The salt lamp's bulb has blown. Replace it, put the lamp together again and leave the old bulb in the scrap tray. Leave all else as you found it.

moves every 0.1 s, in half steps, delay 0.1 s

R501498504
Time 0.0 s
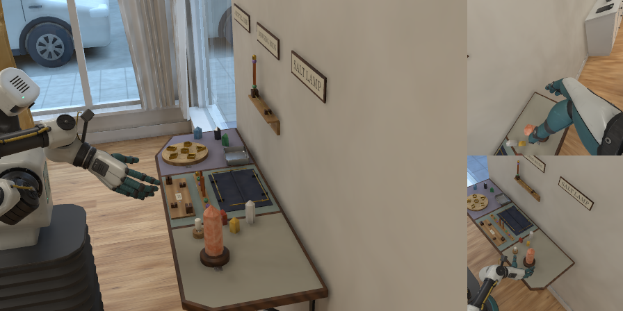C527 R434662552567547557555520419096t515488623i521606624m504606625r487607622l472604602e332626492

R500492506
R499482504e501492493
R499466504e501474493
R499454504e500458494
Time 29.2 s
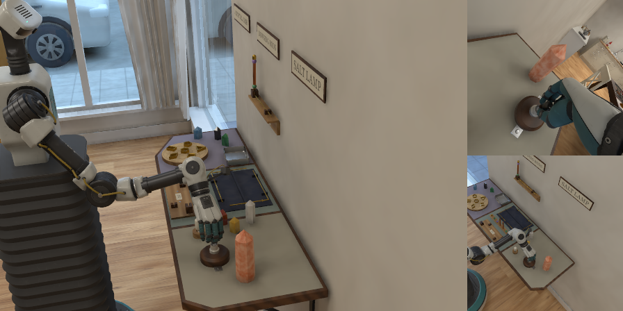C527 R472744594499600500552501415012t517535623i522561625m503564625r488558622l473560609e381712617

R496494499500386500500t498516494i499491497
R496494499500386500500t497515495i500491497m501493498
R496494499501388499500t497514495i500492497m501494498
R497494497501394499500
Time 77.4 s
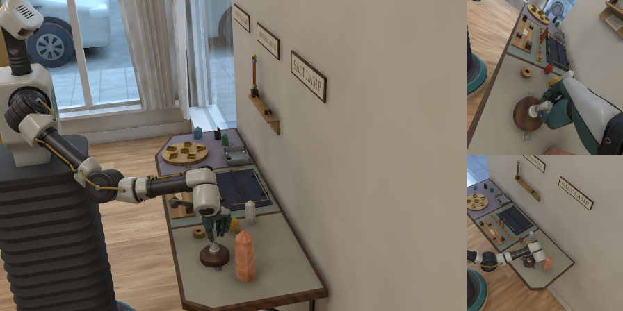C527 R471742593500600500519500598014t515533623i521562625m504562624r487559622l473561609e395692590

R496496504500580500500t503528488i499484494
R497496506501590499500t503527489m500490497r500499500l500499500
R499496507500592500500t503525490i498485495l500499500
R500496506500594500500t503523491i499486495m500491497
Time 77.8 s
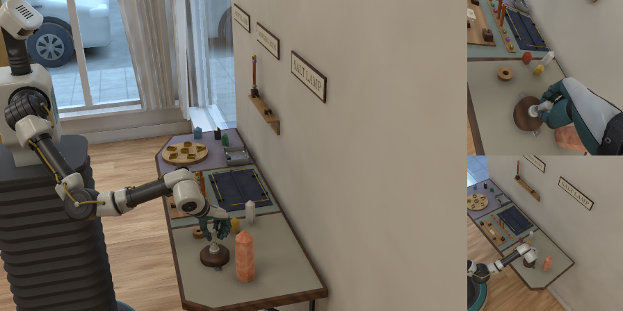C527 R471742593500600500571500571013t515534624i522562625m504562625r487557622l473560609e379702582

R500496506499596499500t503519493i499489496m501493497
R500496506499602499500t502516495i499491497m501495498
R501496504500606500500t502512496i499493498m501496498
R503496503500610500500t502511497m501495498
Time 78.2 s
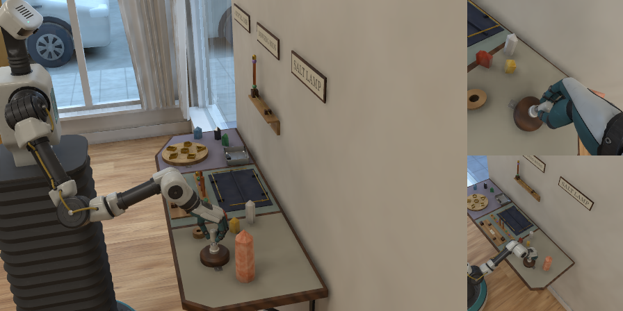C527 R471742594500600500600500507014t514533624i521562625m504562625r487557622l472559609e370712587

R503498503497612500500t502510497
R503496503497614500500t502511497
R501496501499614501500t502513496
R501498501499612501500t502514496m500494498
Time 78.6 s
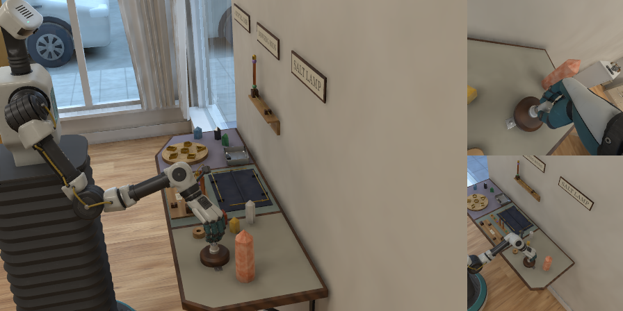C527 R472742594501600501573500432015t514533624i521562625m504562625r487557622l472559609e375716608

R501498501497612503500i499492498
R501496501497610503500t503514496
R500496500499604501500
R499496501499592501500t503512496
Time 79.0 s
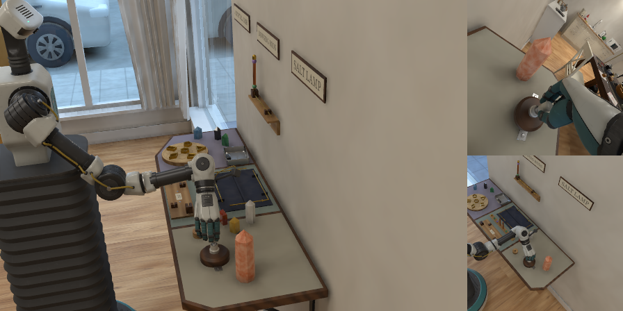C527 R473743594501600500502500400015t514533624i521562625m504562625r487557622l472559609e390707622

R499496501500580503500t503510497i500494498m501495498
R496496501500556503500t501505499i500497499m500498499
R496496501500528500500t500499500i500501500m500501500
R497496503t500497500i500503500m500502500r500503500l500503500
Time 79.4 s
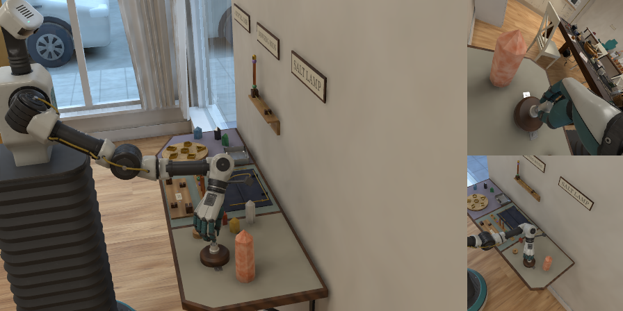C527 R473743593500600500454500411016t514532624i521562625m504563625r487557622l472559609e404690625

R497496503501496501500t500495500i500504500m500504500r500505500l500505500
R497496503500474503500t501492500i500508500m500507500r500512500l500509500
R496496504499450501500i500506500m500507500l500510500
R493496504500430500500t501496500i500503500m501503500r500508500l500508500
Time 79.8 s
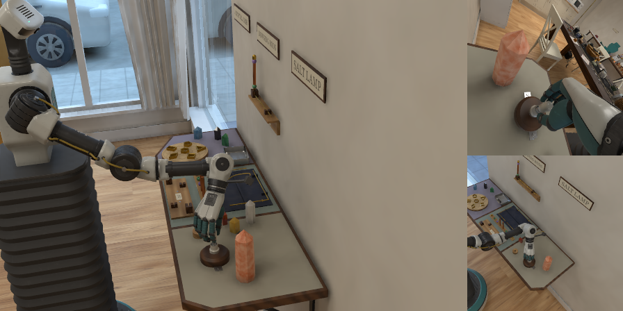C527 R473743594500600500464500407028t514526624i521568626m503569626r487565622l472566609e403691625

R494496503500416500500
R496496501500404500500
R497496503500396500500m500499500
R496496501500390500500
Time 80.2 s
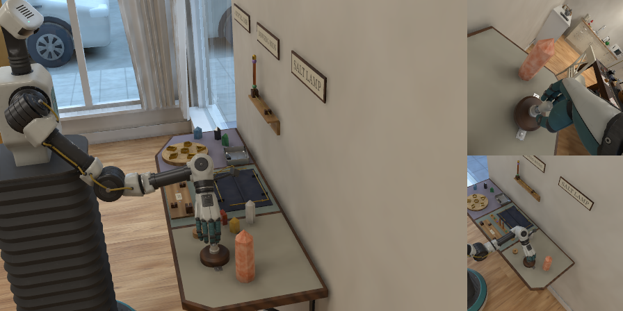C527 R473743594499600500527500404032t514523624i521570626m504571626r487571622l472572609e389708621

R496496501500388497500
R494496503501388499500
R496494501500388500500
R496494501500386500500
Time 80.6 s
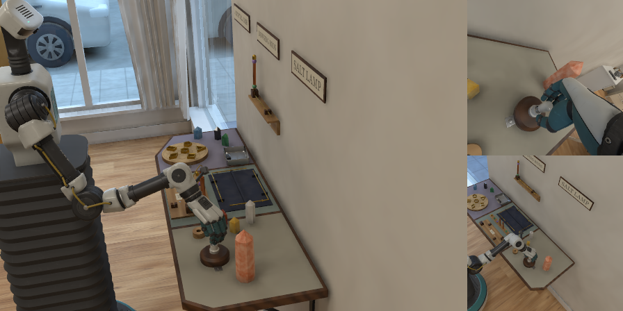C527 R472743594499600500588500453032t514523624i521570626m504570626r487571622l472572609e374716607

R496496501501388499500
R497496500503392500500
R497494500501400501500
R499494499501404501500
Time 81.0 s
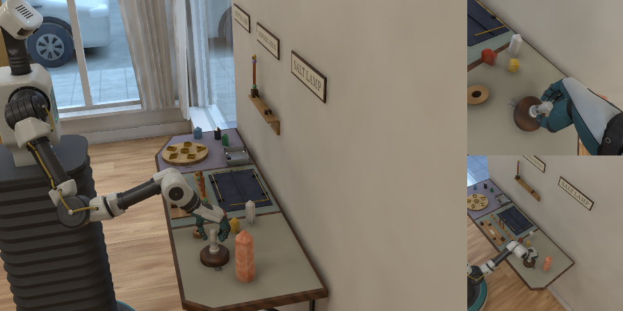C527 R471743594500600499595500531032t514523624i521570626m504570626r487571622l472572609e370711587

R500496500503404500500
R499496499503406500500
R499494499501410501500t501508501i500494500m500494500r500494500l500495500
R500494500501416501500t501510501
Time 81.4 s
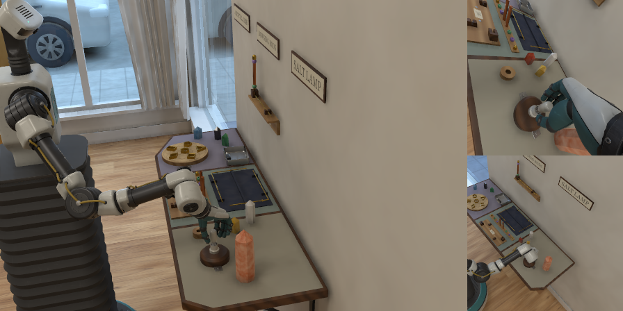C527 R471743593500600499553501585032t514524624i521570626m504570626r487571622l472572609e380702583

R499494501500428500500t500505500i500494500m500494500r500494500l500495500
R497494503500458500500t500502500r500495500l500495500
R496494501500484500500t500509497i500495499m500498499r500494500l500493500
Rt501519494i499491497m500496498
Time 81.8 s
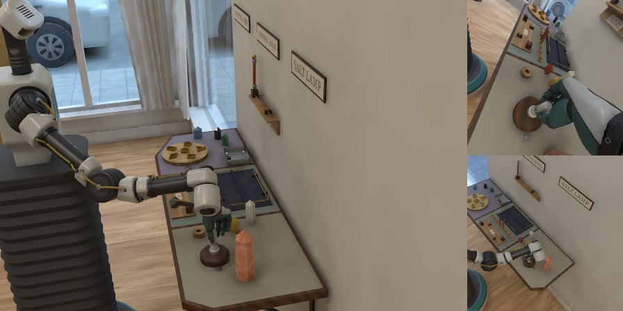C527 R472743593500600500514500599019t515529625i521563626m504563626r487563622l472565609e395692591

Rt502526490i499488495m500495497
R497494503499508499500t503522492m500495498
R499494504499536499500t503522492i499487496m500494498r500498500l500499500
R497494506500562500500t503524491i499486496m500493498
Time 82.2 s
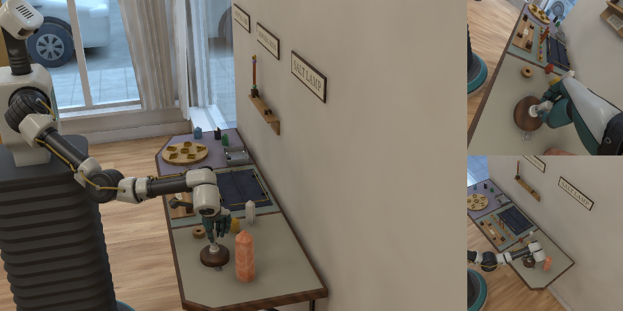C527 R471743593500600499518501598014t515533624i521562625m504562625r487559622l472560609e395692590

R497494506500580500500
R497496506501588499500t502522492i499487496m501494498
R499496507500594497500t502519493i500490496m501495498
R500496506500596500500t502516494i500492497m501496498
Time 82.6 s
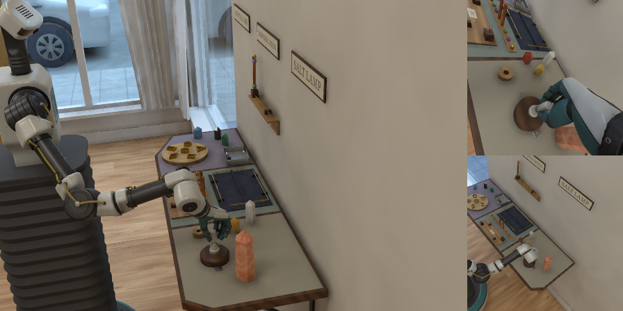C527 R471743593500600500570500572014t515533624i521562625m504562625r487557622l472560609e380702582

R500496506500598500500t502513496i500493498m500497499
R500496506500602500500t502512496
R501496504499606499500t503513496
R501496504499608499500
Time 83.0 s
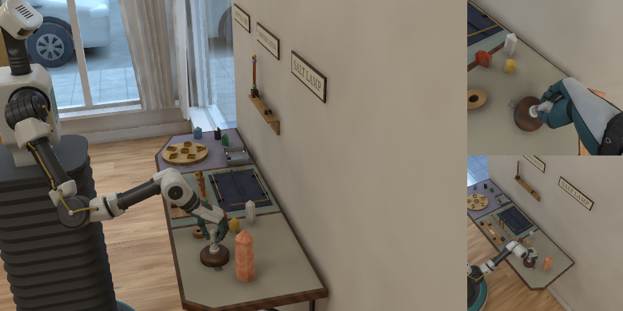C527 R471743594500600501600500507015t514533624i521562625m504563625r487557622l472560609e370712588

R503496503499612501500
R503496503499616501500t502512496
R503496503499614501500t502511497
R503496503499614501500
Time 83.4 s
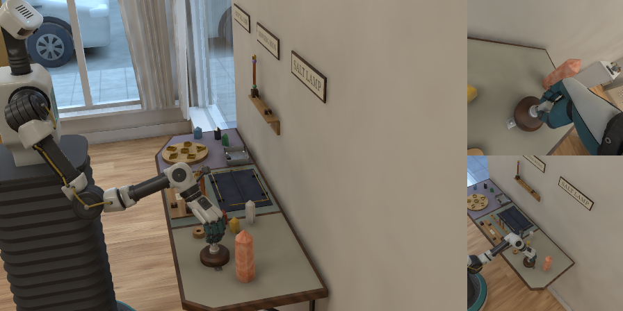C527 R472743594501600501573500432015t514533624i521562625m504563625r487557622l472560609e374716608

R501496501499612501500t503511497
R500496500499608501500
R500496500500604503500
R499496501500594503500
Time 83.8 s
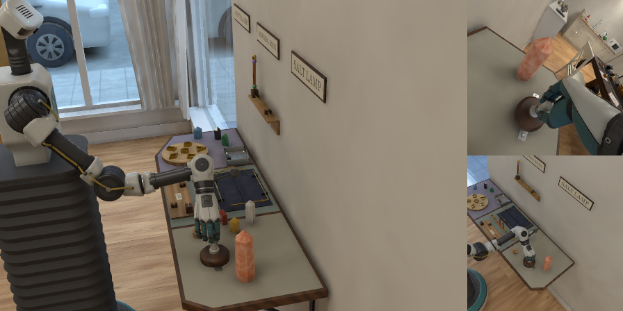C527 R473743594501600500502500400015t514532624i521562625m504563625r487557622l472560609e389707621

R499496501500580503500t503510497i499495498
R496494501500556503500t501504499i500498499m500498499
R494494503500528503500t500499500i500501500m500499500
R494494503500508503500t499497500i500503500m500502500r500503500l500503500
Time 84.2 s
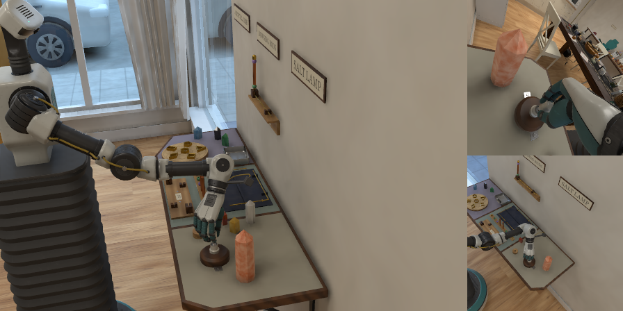C527 R473743593501600500454500411016t514533624i521562625m503564625r487557622l472560609e403691625

R494496503499496501500t500495500i500504500m500504500r500505500l500505500
R496496504500474500500t500491500i500508500m500508500r500512500l499512500
R496496504500448500500t501493500i500506500m500506500l500510500
R494496503500428500500t501496500i500503500m501502500r500508500
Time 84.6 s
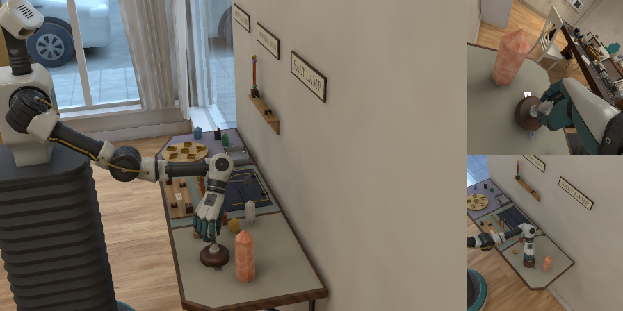C527 R473743594500600500465500406029t514526624i521568625m503570626r487565622l472568609e402692625

R494496503500414500500
R496496501500402500500
R497496503500396500500
R497496503500390500500
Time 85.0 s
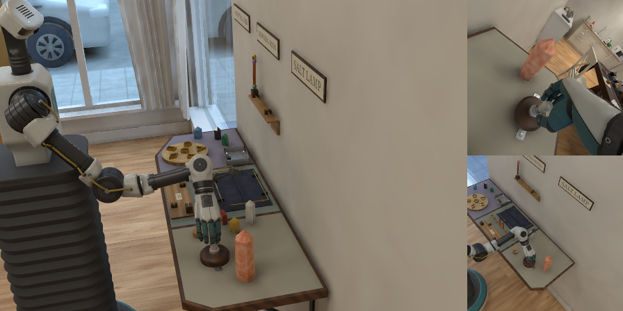C527 R473743594500600500529500404032t515524624i521570625m504570625r487571622l472572609e388708621

R496496501500388500500
R494496503500386500500
R494496503500386500500
R496496501501386499500
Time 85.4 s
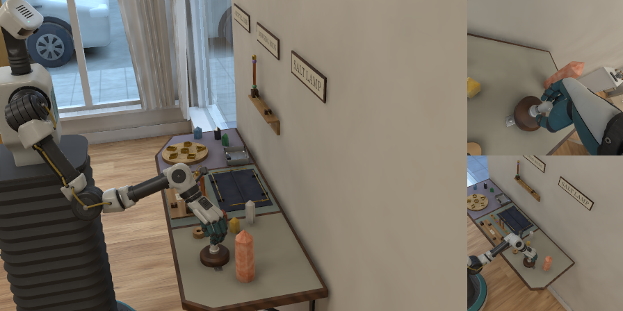C527 R472743594499600500590501456032t515523624i521570625m504570625r487571622l472572609e374716607

R497494500501392499500
R497494500503394500500
R497496500501398501500
R499496499501404501500
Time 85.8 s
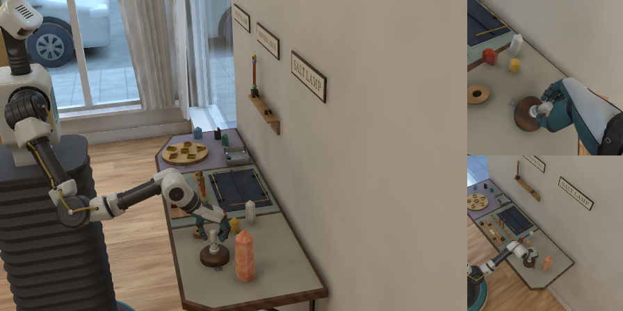C527 R471743594500600499594501533032t515524624i521570625m504570625r487571622l472572609e370711587

R499494499503406500500
R499494499503408500500
R499494499500410500500t500509500i500491500m500495500r500494500l500495500
R500496500500414500500t500510500
